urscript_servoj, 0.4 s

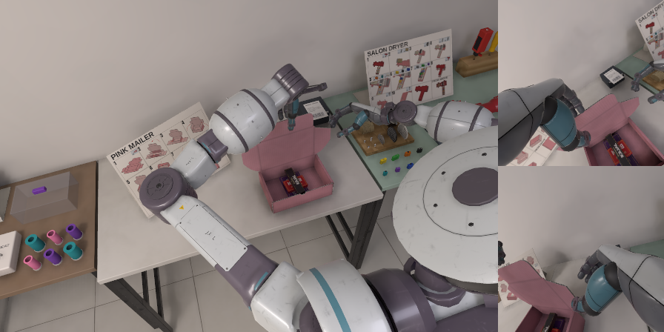R joints 77 60 -78 95 123 -19 19, 763 -192 1044, -1 87 -50, 100 1 0, 45, tips 21 26 154, 30 91 155, 5 91 154. L joints 102 33 -77 103 60 -87 63, 734 22 1192, -7 1 -100, -100 7 7, 44, tips 22 -26 153, 30 -90 154, 6 -91 155. Torso joints 534. Base. Camera -107 327 2029, 63 -11 -77, -29 -95 -11
servoj([1.3476, 1.0529, -1.3669, 1.6505, 2.1515, -0.3341, 0.3299]) # right
rq_move(159) # right
set_thumb([0.021, 0.026, 0.154]) # right
set_index([0.030, 0.091, 0.155]) # right
set_middle([0.005, 0.091, 0.154]) # right
servoj([1.7734, 0.5745, -1.3445, 1.7954, 1.0550, -1.5236, 1.1065]) # left
rq_move(160) # left
set_thumb([0.022, -0.026, 0.153]) # left
set_index([0.030, -0.090, 0.154]) # left
set_middle([0.006, -0.091, 0.155]) # left
set_torso([0.534])
set_base([0.000, 0.000, 0.0000])

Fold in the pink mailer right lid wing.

servoj([1.3484, 1.0535, -1.3714, 1.6520, 2.1475, -0.3313, 0.3332]) # right
rq_move(160) # right
set_thumb([0.021, 0.025, 0.154]) # right
servoj([1.7798, 0.4987, -1.3555, 1.6563, 1.0383, -1.5274, 1.1107]) # left
set_base([0.000, 0.000, 0.0001])
